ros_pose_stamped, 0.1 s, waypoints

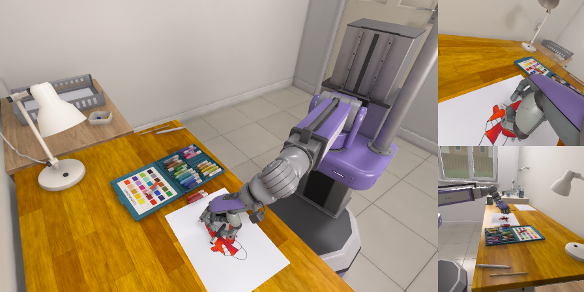R 664 0 35, 26 9 -96, 33 -94 0, 0, tips 18 33 105, 19 60 104, 7 32 70, -8 28 65, -17 31 57. Camera 938 259 624, -57 -54 -62, -70 71 2
pose: {position: {x: 0.6636, y: 0.0000, z: 0.0351}, orientation: {x: -0.976, y: -0.166, z: -0.139, w: 0.022}}
gripper: {position: 0.0000}
thumb: {thumb_x: 0.0180, thumb_y: 0.0327, thumb_z: 0.1045}
index: {index_x: 0.0187, index_y: 0.0604, index_z: 0.1041}
middle: {middle_x: 0.0070, middle_y: 0.0323, middle_z: 0.0701}
ring: {ring_x: -0.0077, ring_y: 0.0283, ring_z: 0.0651}
little: {little_x: -0.0170, little_y: 0.0310, little_z: 0.0565}

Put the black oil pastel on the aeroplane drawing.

pose: {position: {x: 0.6404, y: 0.0003, z: 0.1092}, orientation: {x: -0.976, y: -0.167, z: -0.139, w: 0.022}}
gripper: {position: 0.0295}
thumb: {thumb_x: 0.0150, thumb_y: 0.0126, thumb_z: 0.1098}
index: {index_x: 0.0151, index_y: 0.0820, index_z: 0.1095}
middle: {middle_x: 0.0059, middle_y: 0.0359, middle_z: 0.0860}
ring: {ring_x: -0.0086, ring_y: 0.0312, ring_z: 0.0774}
little: {little_x: -0.0170, little_y: 0.0307, little_z: 0.0675}
